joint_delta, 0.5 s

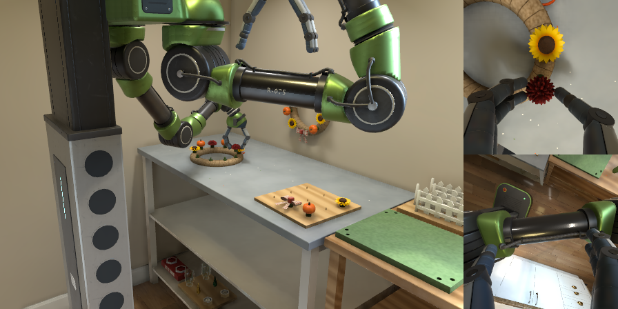R joints 60 79 129 -1 112 0, 173 -374 1350, -1 1 -100, 48 -88 -1, 126, tips 0 -75 146, 12 74 147, -12 74 147. L joints 25 35 78 38 -97 119, 651 413 880, -1 0 -100, 69 -73 0, 39, tips 0 29 146, 12 -27 147, -12 -27 146. Torso joints 546. Base. Camera -362 -985 1371, 55 78 -30, 82 -58 1

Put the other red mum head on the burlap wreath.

L500488478498528479498t500499500i500501500m500501501 B500500500
